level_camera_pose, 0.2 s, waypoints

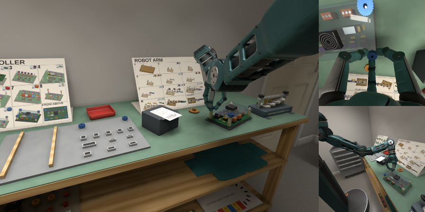R 254 292 761, 0 100 1, -100 0 -4, 20, tips 0 -18 152, 17 10 152, -15 9 152. Base. Camera 365, 1 36 93, 100 -3 0
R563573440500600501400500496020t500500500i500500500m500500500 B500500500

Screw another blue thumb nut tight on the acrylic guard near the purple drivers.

R563573440500600500404500528005t500510495i487492494m514492493
